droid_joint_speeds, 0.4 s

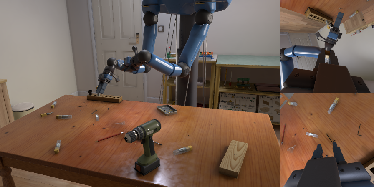R joints 9 5 106 9 -72 4, 598 -260 874, 64 5 -76, -15 -97 -20, 34. L joints -14 26 94 65 -99 88, 518 -101 1037, -14 -89 -44, 81 -36 46, 16. Torso joints 656. Base. Camera 1564 928 1367, -72 -62 -32, -64 77 -3

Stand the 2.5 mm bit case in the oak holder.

[0.00, 0.00, 0.00, 0.00, 0.00, 0.00, 0.64, 0.00, 0.00, 0.00, 0.00, 0.00, 0.00, 1.00, 0.000, 0.010, -0.026, 0.033]
